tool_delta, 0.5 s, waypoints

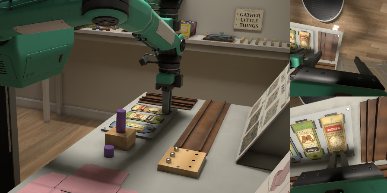R 85 375 1122, 0 100 -1, 34 1 94, 13. L 87 226 1341, 0 100 0, 34 0 94, 110. Base. Camera 393, 1 29 96, 100 -5 0

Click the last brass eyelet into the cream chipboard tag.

R500500502499501499487 L499500500501500501500 B500500500
